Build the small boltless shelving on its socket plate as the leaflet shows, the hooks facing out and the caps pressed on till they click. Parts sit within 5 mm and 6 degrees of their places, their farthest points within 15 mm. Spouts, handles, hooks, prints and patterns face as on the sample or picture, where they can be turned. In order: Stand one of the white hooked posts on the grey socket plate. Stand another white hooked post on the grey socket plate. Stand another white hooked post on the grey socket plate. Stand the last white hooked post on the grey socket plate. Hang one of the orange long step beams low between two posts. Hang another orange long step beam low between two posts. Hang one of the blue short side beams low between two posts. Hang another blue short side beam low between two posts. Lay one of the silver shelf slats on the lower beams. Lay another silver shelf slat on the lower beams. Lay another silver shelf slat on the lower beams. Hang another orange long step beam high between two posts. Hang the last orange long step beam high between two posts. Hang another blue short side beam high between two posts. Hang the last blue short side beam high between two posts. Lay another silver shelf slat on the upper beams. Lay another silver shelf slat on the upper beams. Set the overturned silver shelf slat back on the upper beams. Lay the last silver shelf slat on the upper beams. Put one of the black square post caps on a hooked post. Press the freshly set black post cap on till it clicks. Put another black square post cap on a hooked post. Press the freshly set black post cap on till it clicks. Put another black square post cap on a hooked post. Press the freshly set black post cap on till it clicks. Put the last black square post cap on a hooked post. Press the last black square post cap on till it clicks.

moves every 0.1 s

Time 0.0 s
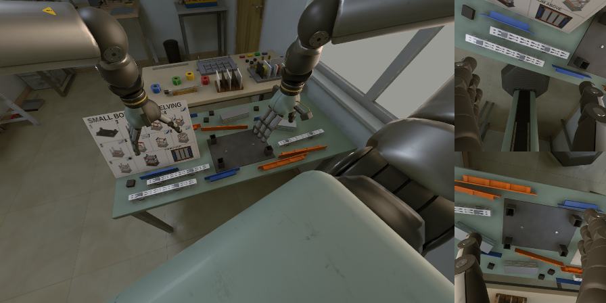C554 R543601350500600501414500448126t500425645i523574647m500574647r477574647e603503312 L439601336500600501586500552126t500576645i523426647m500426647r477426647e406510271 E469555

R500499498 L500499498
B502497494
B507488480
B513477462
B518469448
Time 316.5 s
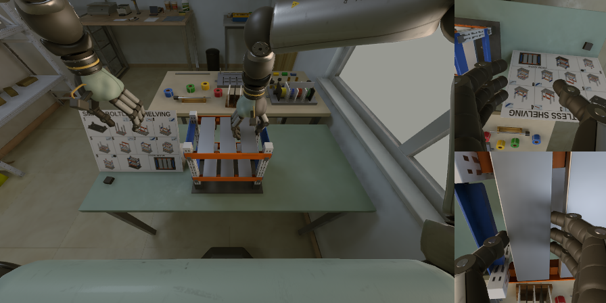C551 R516599351498600500400498499049t500465644i523532646m500532646r477532646e576506307 L424574337500600501400500499059t500540645i523463646m500463646r477463647e384496273 E500552

R501504497
hold
R501500497
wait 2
Li500499500r500499500
Lt500505502i500489502m500494502r500491501
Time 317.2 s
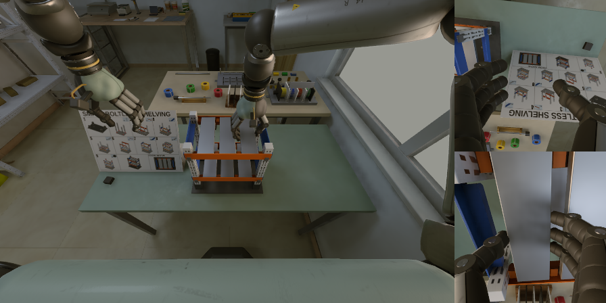C551 R516600350498600500400498499049t500465644i523532647m500532646r477532647e577507307 L424574337500600501400500499060t500540645i523462647m500462646r477462647e384496273 E500552

Lt500517504i500469500m500483503r500472500
Lt500526502i500452493m500471501r500453493
Lt500529499i500455488m500470498r500447484
Li500467486m500479497r500460482
Lt500513498i500482490m500489498
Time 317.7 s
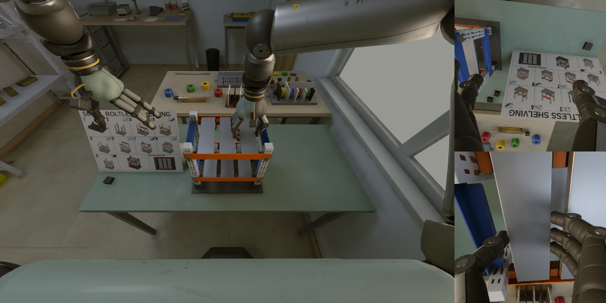C551 R516600350498600500400498499049t500465644i523532647m500532646r477532647e577507307 L424574337500600501400500499123t500569647i523408637m500428647r477403634e384496273 E500552

Rt500524494i500486497 Lt500508498i500489492r500491493
Li500492494
Rt500518496i500489498m500488498r500489498 L500500498t500500499m500502500
Rt500506499i500496499m500496499r500496499 L497504498t500495499m500506500
Rt500500499i500501500m500501500r500501500 L491511499t500492500m500509500
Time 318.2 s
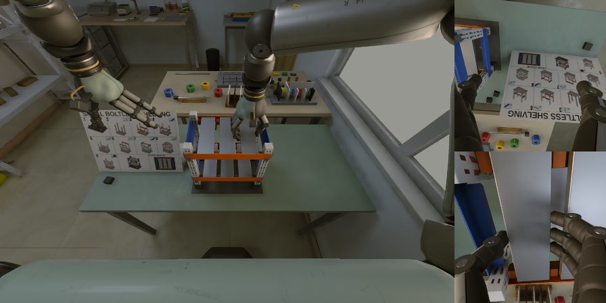C551 R516600350498600500400498499050t500464645i523532647m500532647r477532646e577507307 L423576337500600501400500499123t500571645i523399631m500430647r477397629e384497273 E500552

R502500498t500499500 L481522500500502500500t500490500m500510500
R503500498i500501500m500501500r500501500 L472532500t500490500m500510500
Ri500501500m500501500r500501500 L464541499501503500500t500491500m500511500e481522497
Rt500498500i500503500m500503500r500503500 L459545499501503500500t500493499m500511499
R501498498t500497500i500504500m500503500r500503500 L458548499501503500500t500494499m500511499e477535499
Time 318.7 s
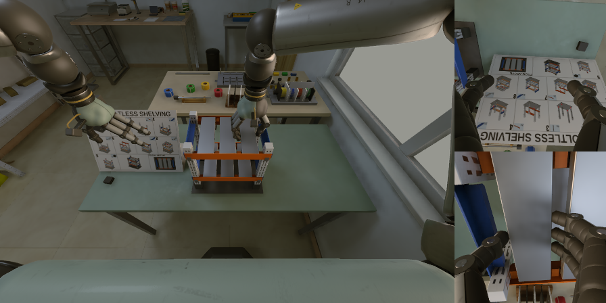C551 R517599350498600500400498499054t500462645i523535647m500535647r477535647e578507307 L405596338500600501400500504095t500559645i523399631m500446647r477397629e374507271 E500552

R501495498t500498500m500503500r500503500 L458548500500503501500t500494500m500511500e477539500
R500490499t500499500i500503500m500503500 L458547500500503501500t500493500m500511500e480539499
R501486499r500502500e496491495 L458547500501503501500t500492500m500506500e481542497
R501483499i500501500m500501500 L459547500501503501500t500491500m500505500e484541497
R502482498r500501500 L457548499501503501500t500491500m500503500e488538498
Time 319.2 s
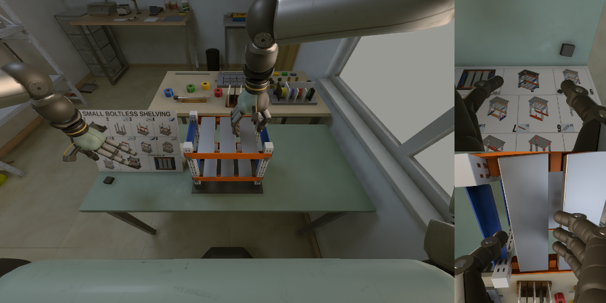C551 R517593350498600500400498499059t500461645i523538647m500538647r477538646e577503305 L381624339500600501400500510074t500549645i523399631m500458646r477397629e363530270 E500552

R508486497 L458546500501503501500t500495500m500501500e492533499
R517490495 L459546500501503501500t500501500i500499499m500507500r500501501e494531499
R530490492 L462543500m500501500r500501500e497528502
R541487489 L466538500501502500500t500499499i500498498r500501500e499524504
R550485486 L475530500501502500500t500496499i500498498r500499499e501517506
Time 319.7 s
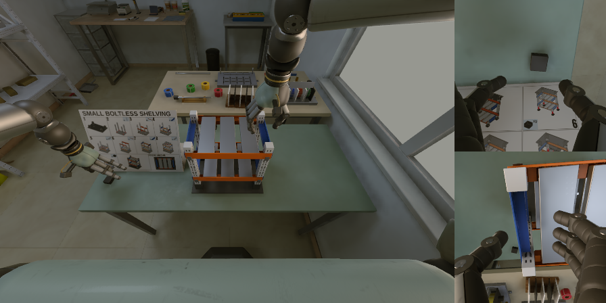C551 R531586346498600500400498499059t500461645i523538647m500538647r477538646e587500299 L360647339500600501401500514069t500547645i523399631m500461646r477399630e360546269 E500552

R555484485500500499500e534490473 L485523499t500495500e502513507
R554484485e528487469 L493518500501501501500t500499500m500501500e502512506
R550484486e526491471 L498515499t500495500i500499499m500508499r500503502
R546486488e524497475 L501508499t500498500i500497497m500499500r500501501
R544488489
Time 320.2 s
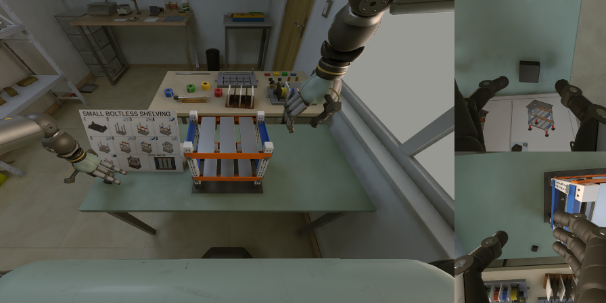C551 R558579340498600500400498499059t500461645i523538647m500538647r477538646e605496283 L357656339499600502401499515062t500542645i523400632m500463646r477398630e361551271 E500552

R542489489 L501499500
R538490489 Li500496496
R527493492
R517496495
R508498498
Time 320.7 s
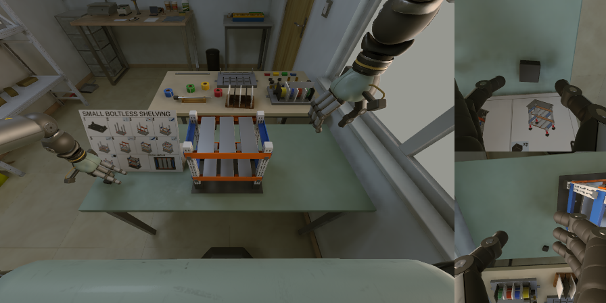C551 R573575336499600500400499499059t500461645i523538647m500538647r477538646e614497273 L356656340499600502401499515065t500542645i523400632m500460646r477398629e360551272 E500552

R503499499500500499500
R501499499
hold
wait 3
L502498499
hold
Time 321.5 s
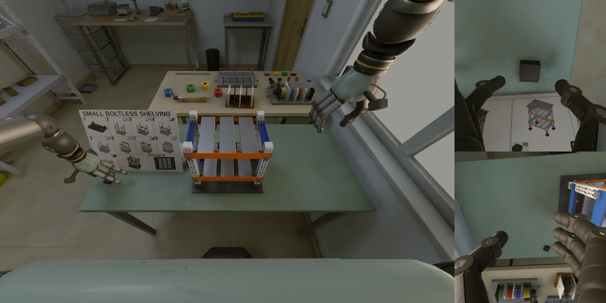C551 R573575336500600500400500499059t500461645i523538647m500538647r477538646e614497273 L357655339499600502401499515065t500542645i523400632m500459646r477398629e360551271 E500552

hold
hold
L501504500499499500500t500497500i500497498m500504500
L501510500t500493500m500507500
L501513500t500490500m500510500
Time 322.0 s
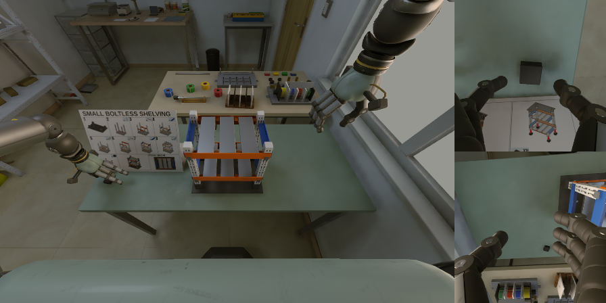C551 R573575336500600500400500499059t500461645i523538647m500538647r477538646e614497273 L357659340499600501401499514058t500539645i523398630m500464646r477398629e361551273 E500552

L500514499t500488500m500511500
L500512499t500488500m500512500
L501509499t500488500m500512500
L501505499t500494500m500504500
L501502499t500496499i500501501m500506499r500501501
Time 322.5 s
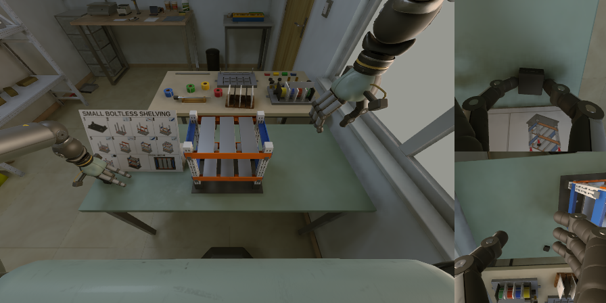C551 R573575336500600500400500499059t500461645i523538647m500538647r477538646e614497273 L357664340499600501401499514031t500526645i523398629m500477647r477398629e362554275 E500552

L500500499t500492498i500506505m500511497r500505504
Lt500489497m500517495r500506505
Li500506505m500515495r500506505
Lt500489497i500506505m500515495r500506505
Li500506505r500506505
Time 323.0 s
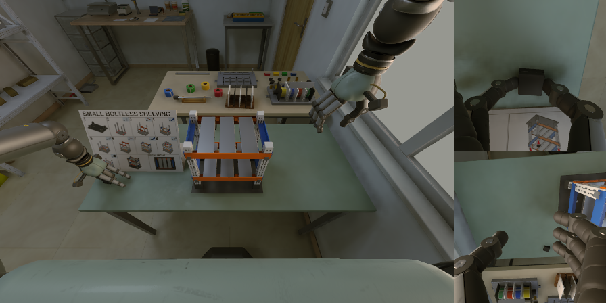C551 R573575336500600500400500499059t500461645i523538647m500538647r477538646e614497273 L357664340499600501401499514027t500524645i523405636m500479646r477405636e362554275 E500552

Li500507505r500507505
L501496499i500506504
L501491499
L501482499i500504502r500503502
L501475499i500504502r500504502
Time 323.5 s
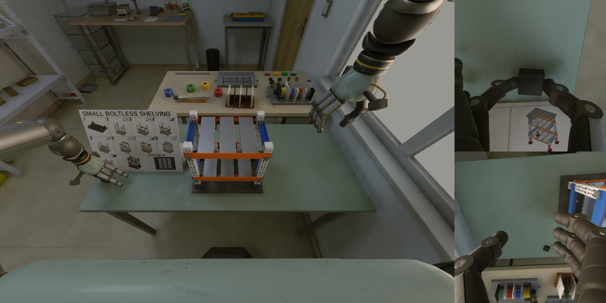C551 R573575336500600500400500499059t500461645i523538647m500538647r477538646e614497273 L357659340499600501401499514027t500524645i523413641m500479646r477412640e361553274 E500552

L501476499
L501483499i500505502
L501491499i500505502r500504502
L501495500
Li500504502r500504502
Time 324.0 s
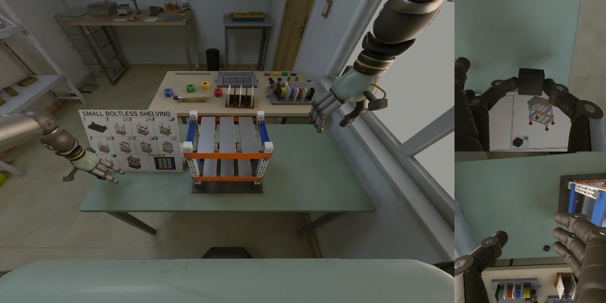C551 R573575336500600500400500499059t500461645i523538647m500538647r477538646e614497273 L357653340499600501401499514027t500524645i523420644m500479646r477418643e360550271 E500552

hold
Lr500503501
hold
L501498499r500503501
L505495499500502500500
L512491498500505500500
L523483497500510500500
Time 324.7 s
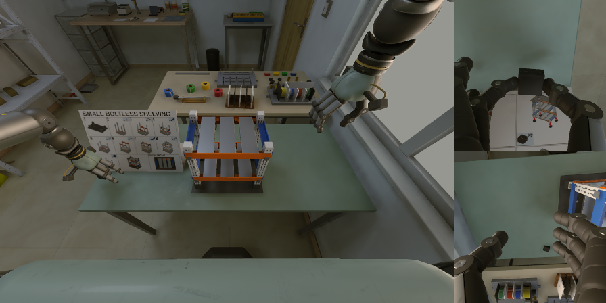C551 R573575336500600500400500499059t500461645i523538647m500538647r477538646e614497273 L359652339500600501402499518027t500524645i523422645m500479646r477422645e360550271 E500552

L534476497500514500500
L543469496500518499500e501487500
L548465496500520499500
L551463495499522500500
L551464495499522500500
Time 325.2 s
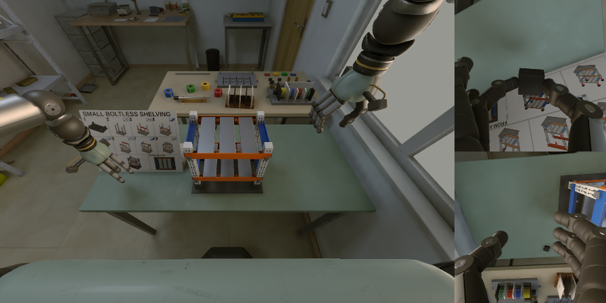C551 R573575336500600500400500499059t500461645i523538647m500538647r477538646e614497273 L382636338500600501413499550027t500524645i523422645m500479646r477422645e360544270 E500552

L551464496499522499500e509479514
L550464496499521499500e513471517
L551463495500521499500e516467517
L551464495500522499500e519464517
L550464495499522500500e522465519
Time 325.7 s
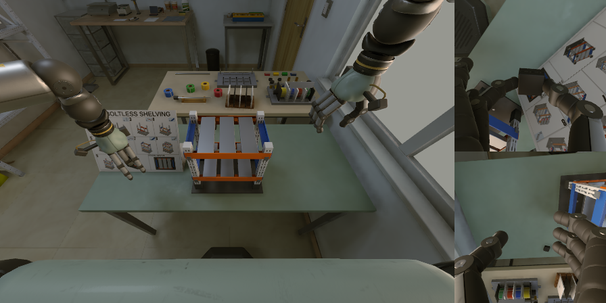C551 R573575336500600500400500499059t500461645i523538647m500538647r477538646e614497273 L409616335500600501441499581027t500524645i523422645m500479646r477422645e367529277 E500552

L551463495499522500500e527462519
L550465495499521499500e528464516
L551464496500522499500e531463514
L550464496500522499500e534463512
L548465495499521499500e534467510
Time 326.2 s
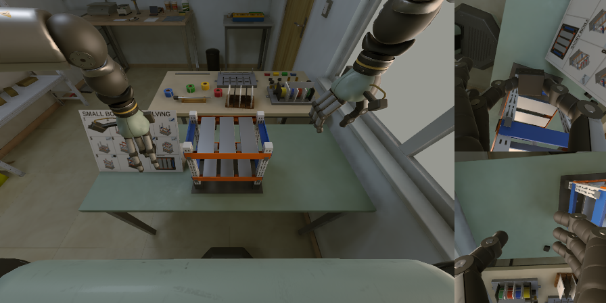C551 R573575336500600500400500499059t500461645i523538647m500538647r477538646e614497273 L437597333500600500479500598027t500524645i523422645m500479646r477422645e383508285 E500552

L541471496499517499500
L534477497500513499500
L527484498500509499500
L526487498500505499500
L530489498e524488507
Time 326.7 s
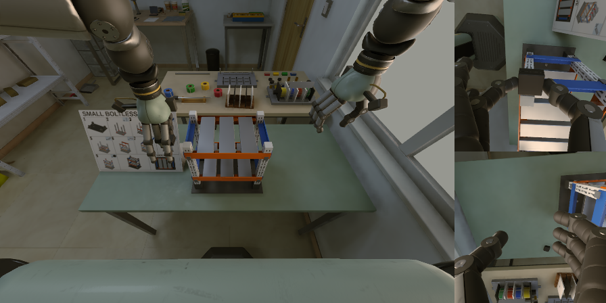C551 R573575336500600500400500499059t500461645i523538647m500538647r477538646e614497273 L455585332500600499501501600027t500524645i523422645m500479646r477422645e395499289 E500552

L533490499e530482504
L526493499500500500500e525486504
L516498499
L506505499
L500509499
